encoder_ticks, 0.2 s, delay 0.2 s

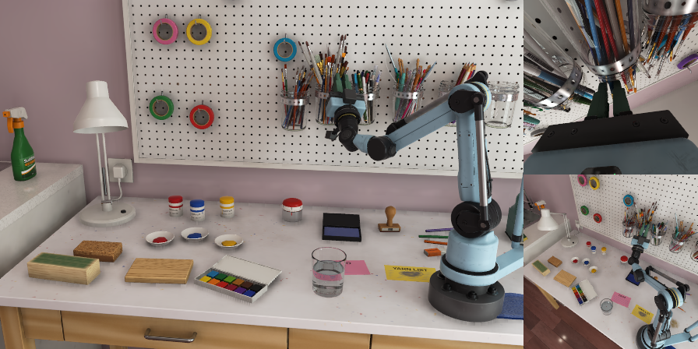R joints -4 11 126 -139 51 135, 491 -79 1235, 66 -47 59, 49 86 14, 14. Camera -556 1013 1455, 75 -58 -31, -61 -79 0
2006,2173,3478,470,2631,3587,14

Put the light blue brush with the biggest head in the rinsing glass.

2005,2173,3478,470,2631,3587,8
